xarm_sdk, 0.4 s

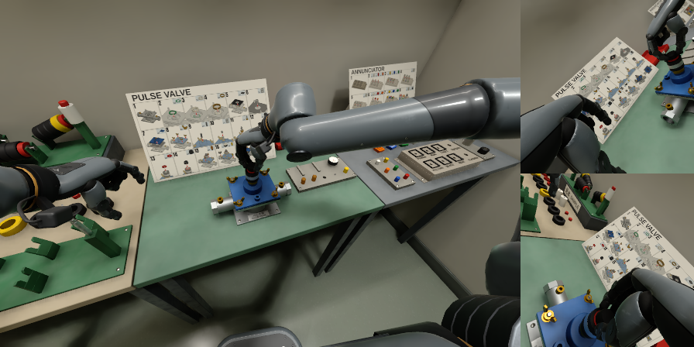R 514 -40 183, 1 -2 -100, 75 66 0, 19, tips 17 30 123, 25 65 124, 6 66 125, -14 43 57. L 418 242 219, 19 -5 -98, -95 24 -20, 46, tips 17 -4 124, 27 -89 125, 6 -44 75, -13 -40 66. Base. Head -8 45. Camera 131 -10 534, 70 -10 -71, -14 -99 0
right.set_servo_cartesian([514.1, -40.3, 183.4, 180.0, 1.2, 131.5])
right.set_gripper_position(168)
right.move_thumb(17.0, 30.0, 123.1)
right.move_index(25.1, 64.9, 124.5)
right.move_middle(5.6, 66.0, 124.5)
right.move_ring(-13.6, 43.0, 56.5)
left.set_servo_cartesian([418.0, 242.3, 219.0, -168.8, -0.4, -104.0])
left.set_gripper_position(409)
left.move_thumb(17.0, -3.6, 123.7)
left.move_index(27.4, -88.8, 125.2)
left.move_middle(5.6, -43.9, 74.8)
left.move_ring(-13.1, -40.4, 66.3)
base.move(0.0, 0.0, 0.0)
head.move(-7.9, 45.0)

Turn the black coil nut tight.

right.set_servo_cartesian([516.7, -40.9, 184.2, 178.9, 0.9, 85.4])
right.set_gripper_position(36)
right.move_thumb(18.2, 45.7, 118.5)
right.move_index(24.1, 54.9, 121.5)
right.move_middle(5.6, 56.4, 121.0)
right.move_ring(-13.4, 42.4, 56.4)
left.set_servo_cartesian([418.0, 241.6, 219.2, -168.7, -0.3, -104.0])
left.set_gripper_position(410)
left.move_thumb(17.3, -3.4, 123.7)
left.move_index(27.7, -88.9, 125.2)
left.move_middle(5.6, -43.9, 74.9)
left.move_ring(-13.3, -40.3, 65.8)
base.move(-0.1, 0.0, 0.0)
head.move(-8.0, 45.0)
